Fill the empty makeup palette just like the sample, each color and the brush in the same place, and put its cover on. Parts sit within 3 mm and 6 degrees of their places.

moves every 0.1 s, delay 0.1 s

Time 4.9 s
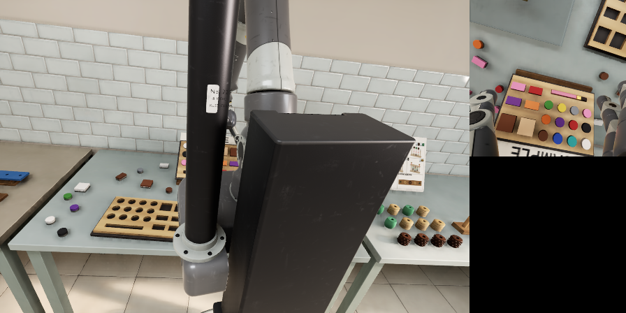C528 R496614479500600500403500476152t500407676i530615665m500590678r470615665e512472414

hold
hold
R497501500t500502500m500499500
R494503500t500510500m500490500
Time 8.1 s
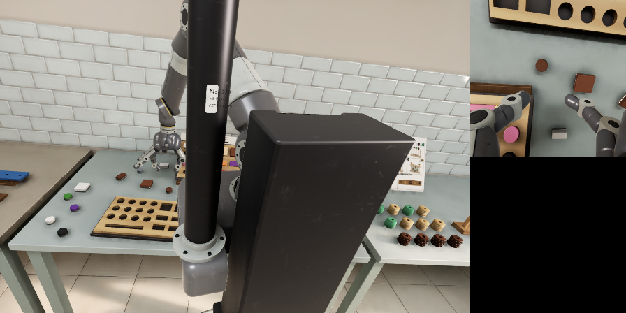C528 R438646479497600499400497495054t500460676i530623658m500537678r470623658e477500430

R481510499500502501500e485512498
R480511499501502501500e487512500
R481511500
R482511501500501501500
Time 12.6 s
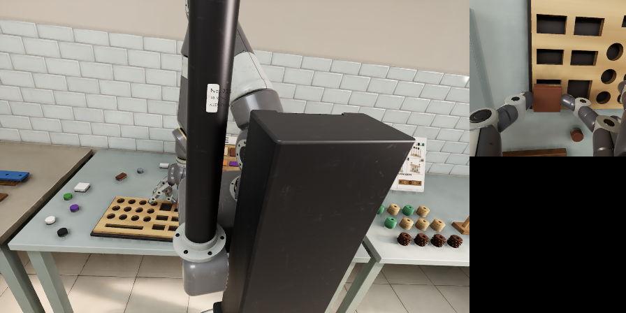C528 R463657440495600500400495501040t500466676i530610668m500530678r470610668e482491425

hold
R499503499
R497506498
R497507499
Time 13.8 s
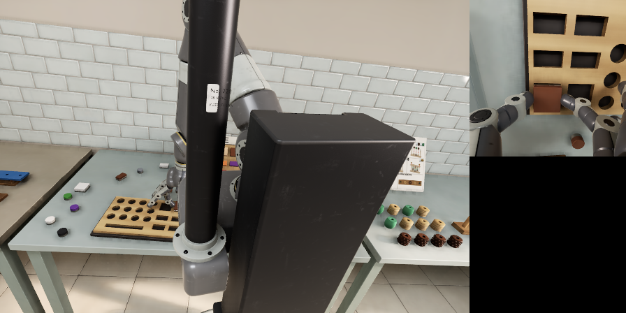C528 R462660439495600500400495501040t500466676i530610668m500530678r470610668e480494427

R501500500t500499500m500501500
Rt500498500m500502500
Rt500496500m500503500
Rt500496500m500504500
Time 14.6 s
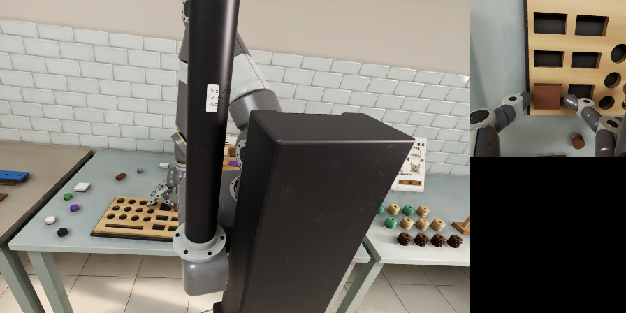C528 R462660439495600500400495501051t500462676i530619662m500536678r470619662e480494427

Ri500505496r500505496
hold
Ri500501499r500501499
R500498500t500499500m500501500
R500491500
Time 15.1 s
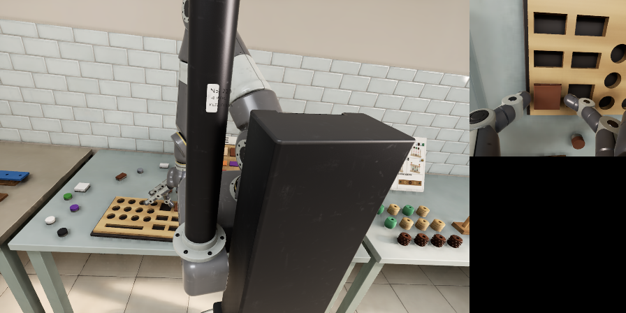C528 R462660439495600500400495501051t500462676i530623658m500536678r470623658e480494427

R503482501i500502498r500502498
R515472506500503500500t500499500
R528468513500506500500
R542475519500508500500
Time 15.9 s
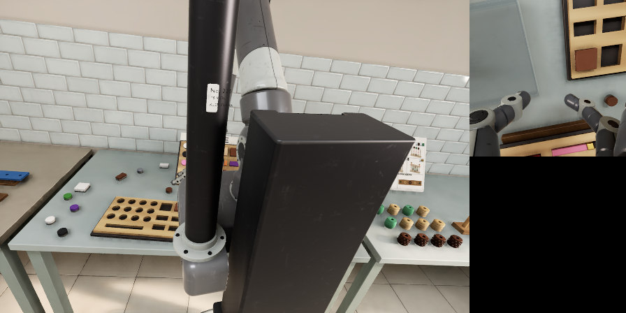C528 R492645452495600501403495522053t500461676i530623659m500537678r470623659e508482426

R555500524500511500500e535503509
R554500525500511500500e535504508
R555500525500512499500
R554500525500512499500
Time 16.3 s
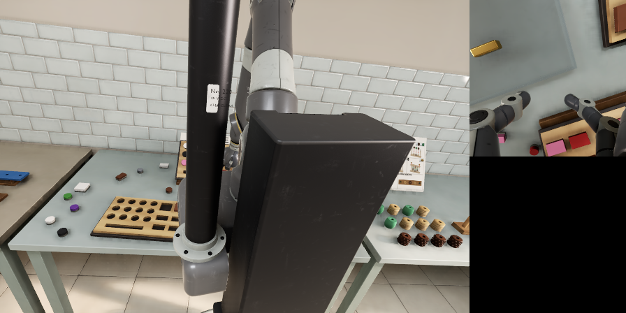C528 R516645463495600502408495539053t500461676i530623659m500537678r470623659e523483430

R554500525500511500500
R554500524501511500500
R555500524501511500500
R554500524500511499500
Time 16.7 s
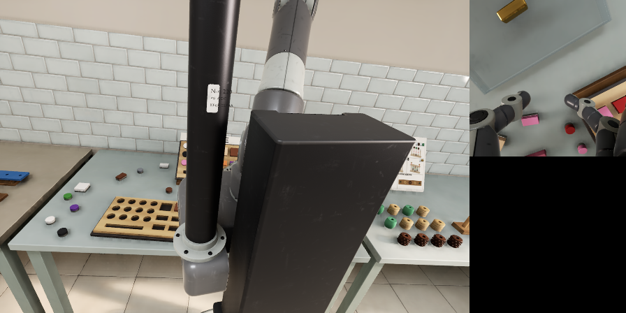C528 R540645473495600503416494554053t500461676i530623659m500537678r470623659e539486431

R554500525500511499500
R553500525500512500500
R554500524500512500500
R555502524501511499500
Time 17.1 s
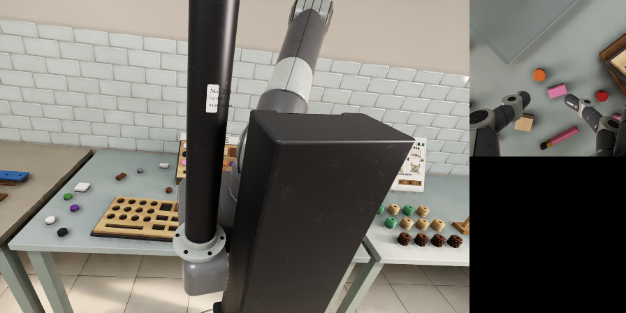C528 R564646484496600503427495568053t500461676i530623659m500537678r470623659e550492434

R553505525501511499500
R548513522500510500500
R542522519500509500500e519531514
R528527512501506499500e513529514
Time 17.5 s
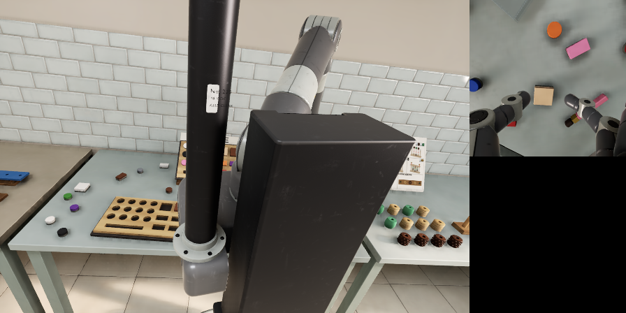C528 R586651494496600503438495578053t500461676i530623659m500537678r470623659e560504439

R512525506e508522510
R503517502e504513506
R501509500501500500500e502506503
R500503500e501502501
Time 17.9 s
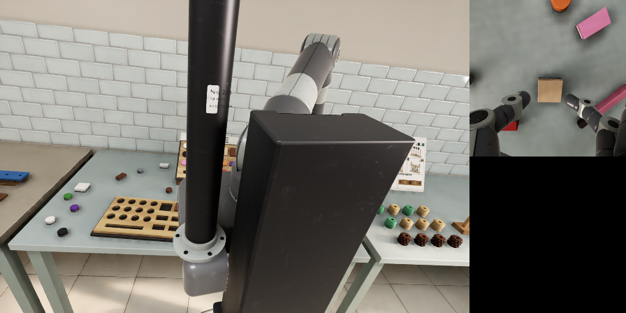C528 R589659495497600504440495580053t500461676i530623659m500537678r470623659e562511442

hold
hold
hold
R497504501
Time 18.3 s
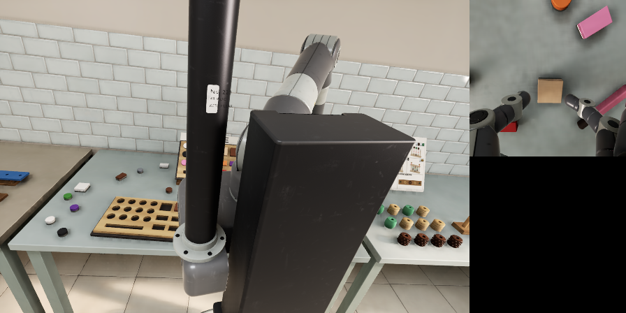C528 R589659495497600504440495580053t500461676i530623659m500537678r470623659e562511442

R495508503
R496511502
R498511501t500504500i500502498m500495500r500502498
R500508500t500505500
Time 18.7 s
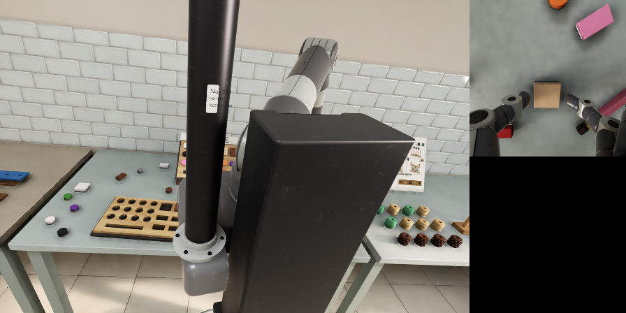C528 R588664496497600504440495580052t500461676i530623659m500536678r470623659e562514443

R500504500t500505500m500495500
R500501500t500505500m500495500
R500501500t500505500m500495500
Rt500501500m500499500
Rt500502499i500501499m500495498r500501499
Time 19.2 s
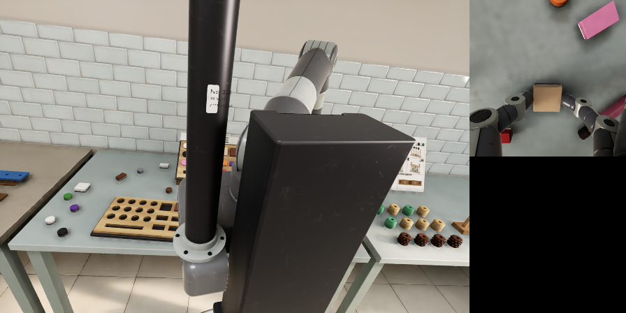C528 R588665496497600504440495580041t500466676i530622660m500531679r470622660e563515444

Ri500499501r500499501
Rt500504499i500497502r500497502
R500498500i500497502m500495499r500497502
R500491499i500498502r500498502
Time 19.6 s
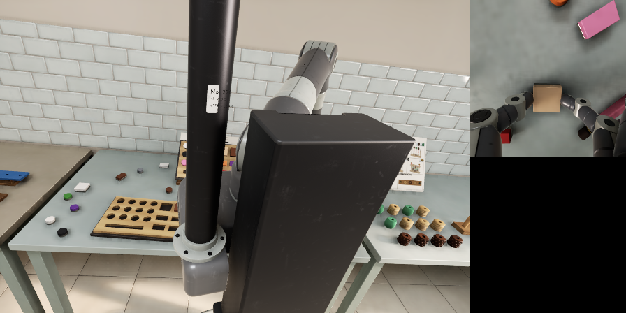C528 R588665496497600504440495580040t500466676i530618662m500530678r470618662e563515444

R498481498i500494504r500494504
R488469493500501500500
R476463486500503500500
R461474477500506500500i500497502r500497502
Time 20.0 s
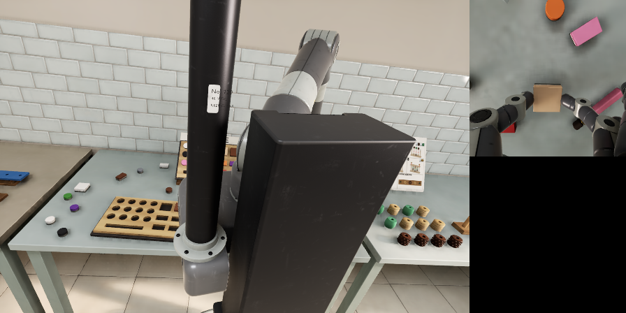C528 R583653493497600505441494581040t500467676i530612666m500530678r470612666e558503439

R450490469499508500500
R444499467499508500500
R444500468499508500500
R443500468499508500500
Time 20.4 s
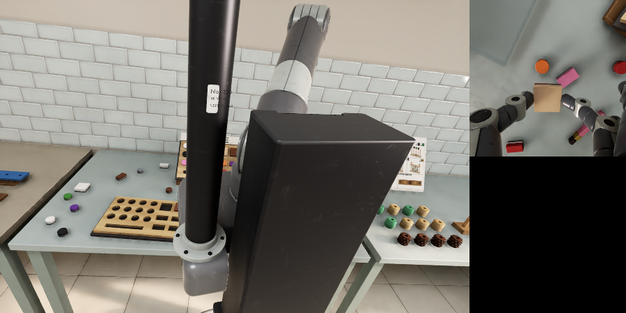C528 R559650479498600505452495587040t500467676i530610668m500530678r470610668e544492436

R443500469499508500500
R443500471499507501500
R442500472499507501500
R442500472500508501500
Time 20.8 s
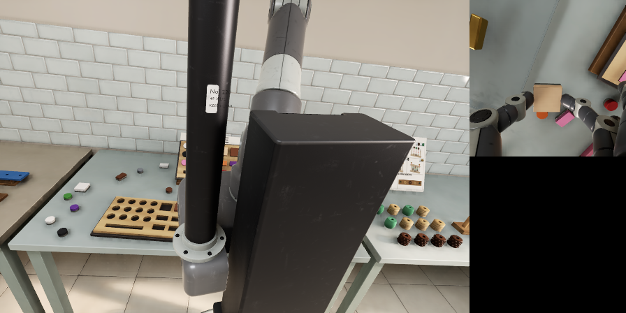C528 R534650467498600505463495593040t500467676i530610668m500530678r470610668e529487434

R441500474500508500500
R441500475499507500500
R440500477499507500500
R441500479500507500500
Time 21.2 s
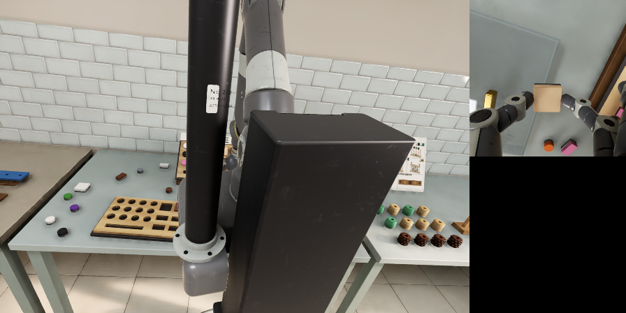C528 R508650456499600505474495596040t500467676i530610668m500530678r470610668e509485430

R441499480500507501500
R440500480500508501500
R439500482500508500500e450502475
R438500483500507500500e452503472
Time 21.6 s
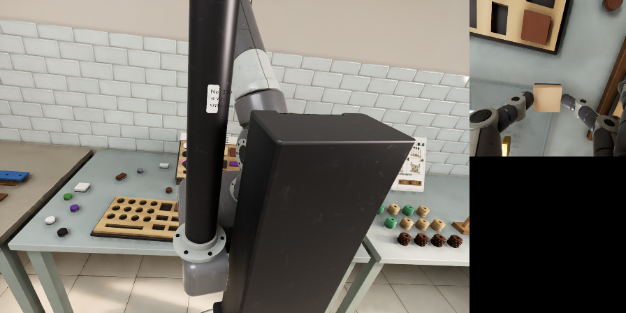C528 R481650448499600505486495599040t500467676i530610668m500530678r470610668e487485421

R438500483500507500500e456504471
R440501484500508500500e459507470
R444502486500507501500e461509470
R458508489500505501500e470513480
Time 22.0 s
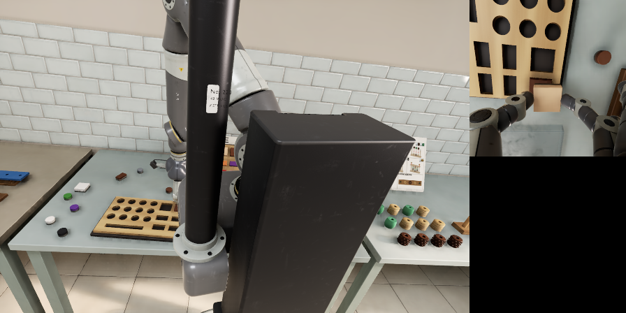C528 R455651441500600505497495600040t500467676i530610668m500530678r470610668e467488408

R475515493500503500500e480515495
R489514498
R496508500
R501503500
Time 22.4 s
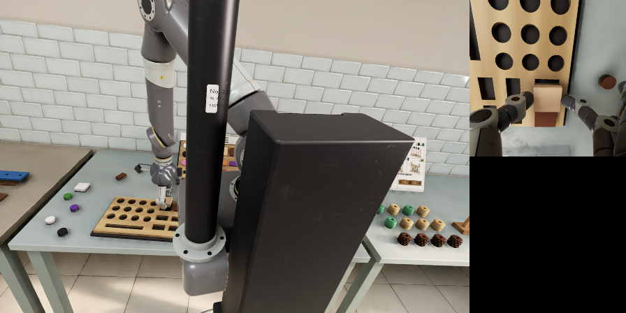C528 R448656439501600505500495600040t500467676i530610668m500530678r470610668e461494407

hold
hold
R500500500
hold
R500503500500501500500
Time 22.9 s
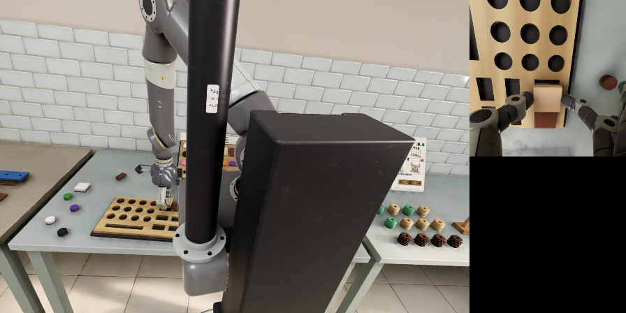C528 R448657439500600505500495600040t500467676i530610668m500530678r470610668e461494408

R500506500
R499507500
R499507500
R500505500
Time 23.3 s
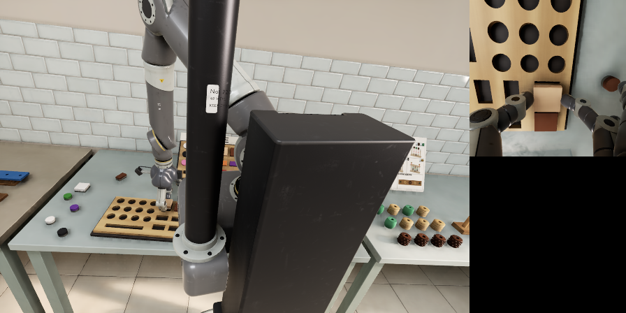C528 R448659439500600505501495600040t500467676i530610668m500530678r470610668e460496409

hold
hold
hold
hold
R501501501500499500500t500502500m500496500
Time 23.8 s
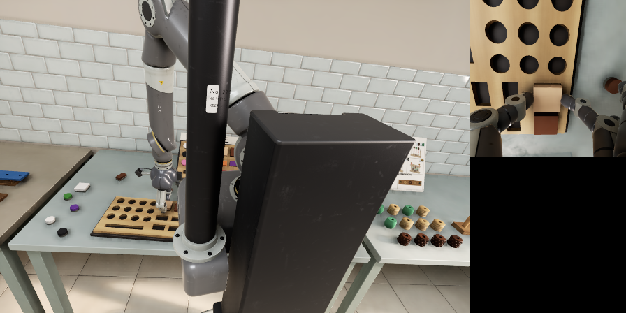C528 R448660439500600505501495600040t500467676i530610668m500530678r470610668e460496410

Rt500501500m500499500
Rt500499500m500501500
Rt500498500m500502500
Rt500496500m500503500
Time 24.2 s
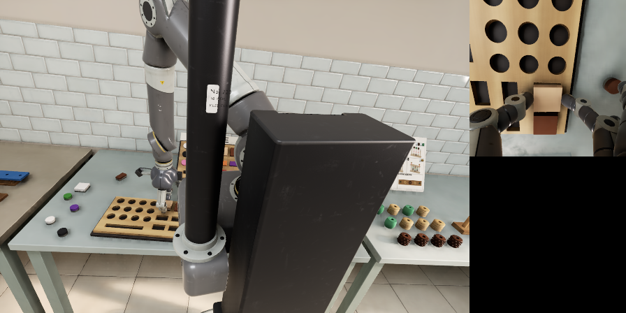C528 R448660440500600505500495600043t500466676i530610668m500532678r470610668e460496410

Rt500495500m500503499
hold
R500500499t500495500
Rm500501500
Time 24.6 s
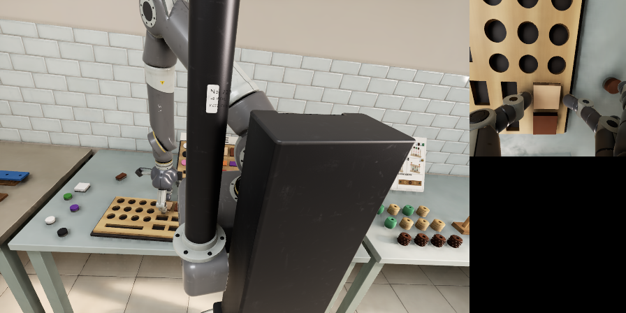C528 R448660439500600505500495600049t500463675i530610668m500535678r470610668e460496410

hold
hold
hold
R503493501t500507501i500514489m500496501r500514489
R510486503500501500500t500510501
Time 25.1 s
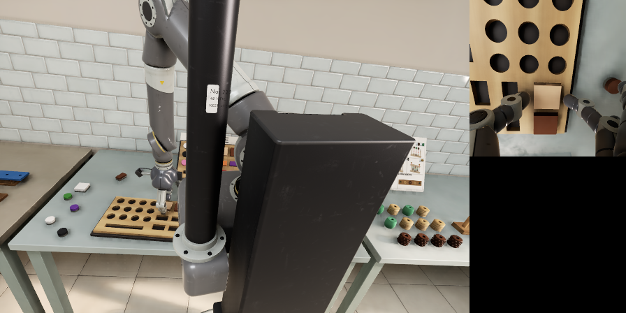C528 R448659440500600505500495600050t500461676i530613666m500534678r470613666e461495410

R528485508500503500500t500504500m500495500
R547489513500505500500t500505500m500495500
R557494517500506500500t500503499i500500501m500495499r500500501
R561497517500506500500t500503500i500501499m500498500r500501499
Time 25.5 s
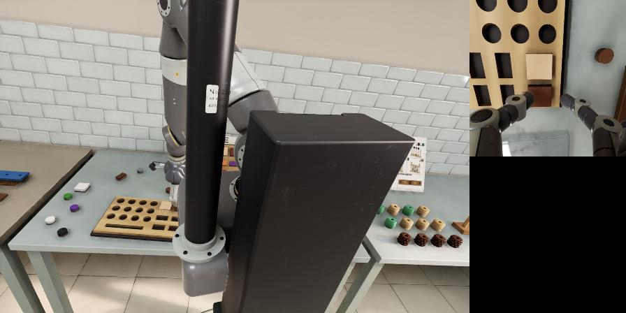C528 R466654445501600505507495600037t500468676i530624657m500528678r470624657e474489417

R561499514500506500500t500503499i500499501m500496499r500499501
R562500514500506500500t500499500i500501499m500500501r500501499
R563500513500506500500t500501500m500501500
R563500511500506500500m500501500
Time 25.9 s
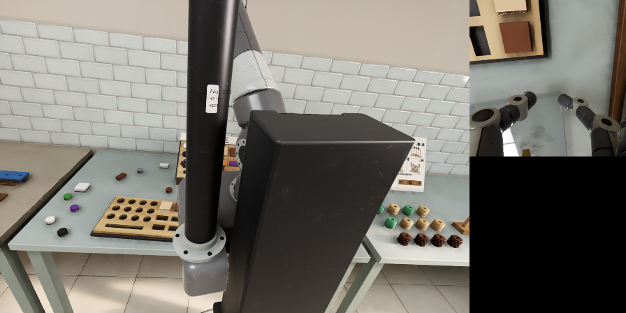C528 R493654451501600506515494599034t500470675i530624657m500527678r470624657e496488429

R563500508500507500500
R562500506500507500500
R563500505500506500500
R564500502500506500500
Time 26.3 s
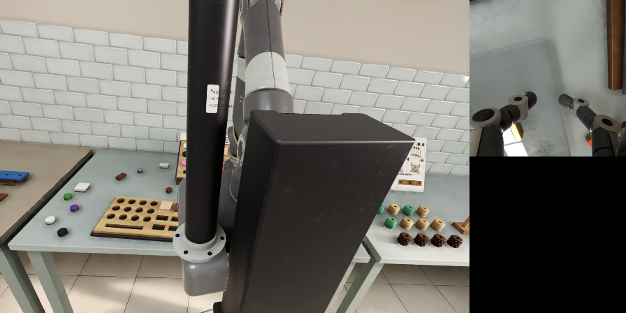C528 R521654453501600505525495597033t500471675i530624657m500527678r470624657e520487434

R564500499500507499500
R563500496500507499500
R562500494500506500500
R563500492500506500500
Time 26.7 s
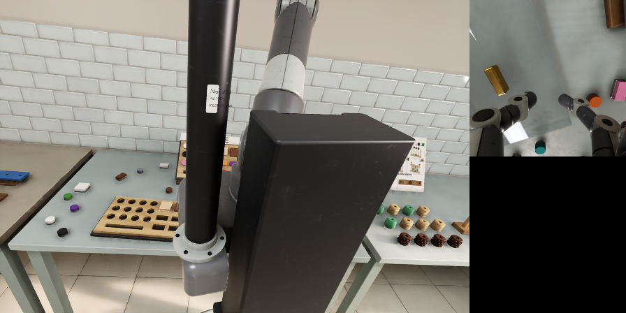C528 R549654452501600505534495594033t500471675i530625657m500527678r470624657e543487432

R563500489500507500500
R561500486500507499500
R561499484500506499500
R561499483500506500500
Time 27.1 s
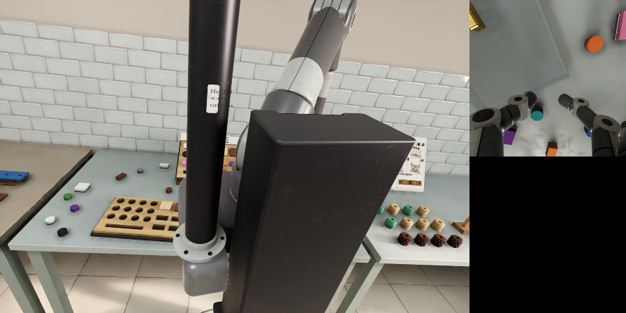C528 R576654446502600505543495590033t500471675i530625657m500527678r470625657e563488423

R561500482500506500500
R560501481500506499500
R557502481500506499500
R553505481500506500500
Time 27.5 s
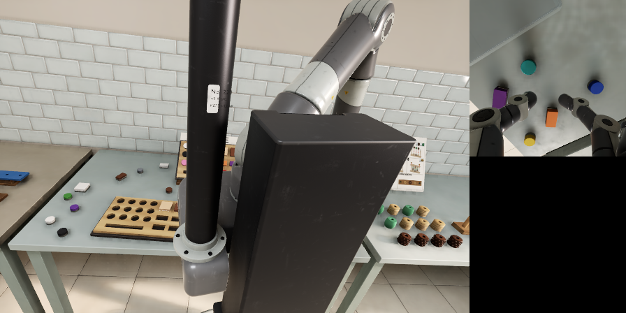C528 R603654437503600505551495586033t500471675i530625657m500527678r470625657e579491413

R542509485500505500500
R528511490
R513510495500501499500
R504507498
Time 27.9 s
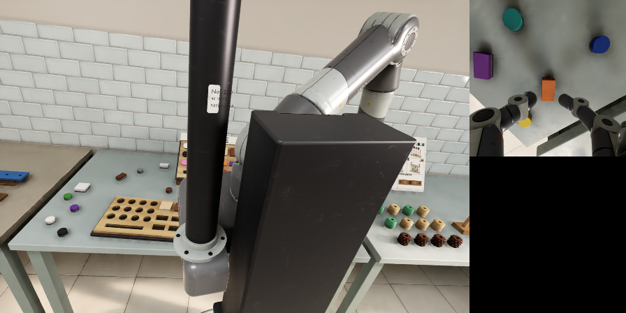C528 R616659432502600504555495583033t500471675i530625657m500527678r470625657e588497408

hold
R500501501
hold
hold
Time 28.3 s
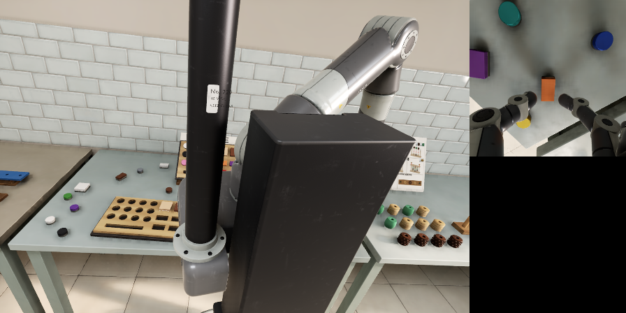C528 R616659432503600504555495583033t500471675i530625657m500527678r470625657e588497409

R497504502
R496508504
R497511503
R499511501t500503500m500496500
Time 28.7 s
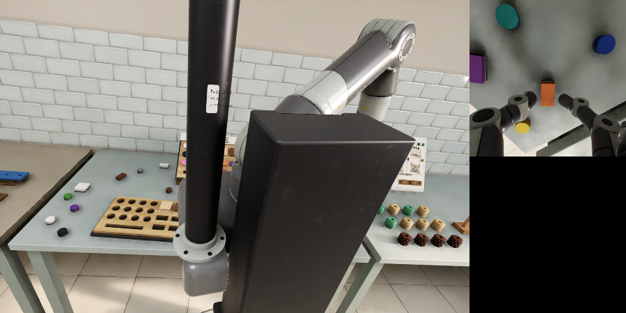C528 R615663433503600504555495583033t500471675i530625657m500527678r470625657e589500411

R500508500t500504500
R500504500t500504500m500496500
Rt500504500m500495500
R499501500t500504500
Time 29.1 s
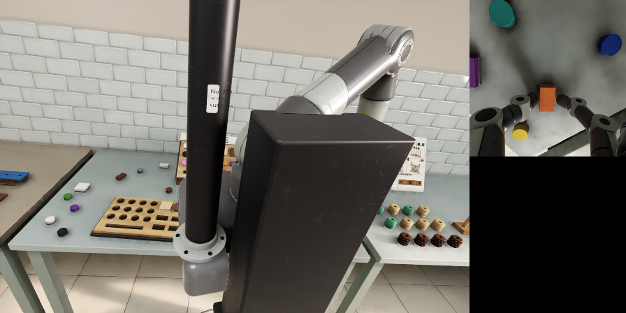C528 R615665433503600504555495583024t500475675i530625657m500523678r470625657e590502411

Rt500504500m500495500
Rt500499500m500499500
Rt500501499i500496503m500496498r500496503
Ri500493506r500493506
R500499500t500503499i500493506m500495498r500493506
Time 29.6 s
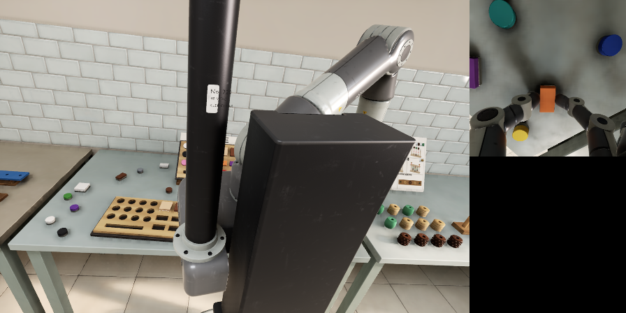C528 R615665433503600504555495583021t500476675i530622659m500520678r470622659e590502411

R499491500500499500500i500494505m500496499r500494505
R495482501i500493505r500493505
R478476505500498500500i500494504r500494504
R459476510500496500500
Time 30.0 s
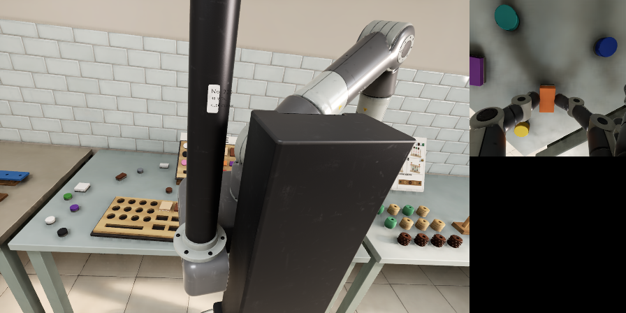C528 R613660434503600505554495584021t500476675i530614665m500520678r470614665e585496411

R446483514500495500500
R441492514499494500500
R439498514499494500500
R437500513500494500500
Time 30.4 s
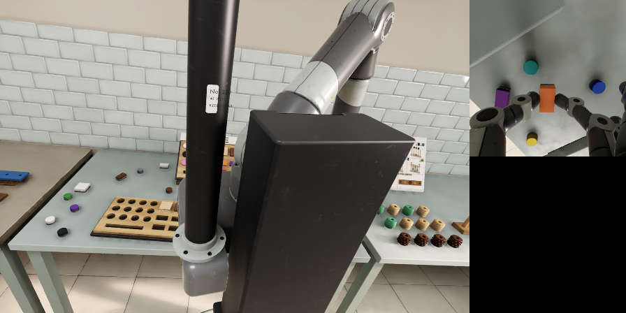C528 R589654440503600505547495588021t500476675i530612667m500520678r470612667e569489419

R437500511500494501500
R437500509500494501500
R437500508500494500500
R436500506500493500500
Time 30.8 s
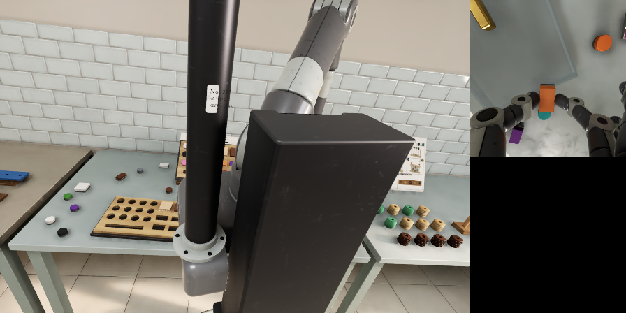C528 R562654445502600505539495592021t500476675i530612667m500520678r470612667e550487429

R436500503500493501500
R437500500500494501500
R437500497500494501500
R436500495500493500500
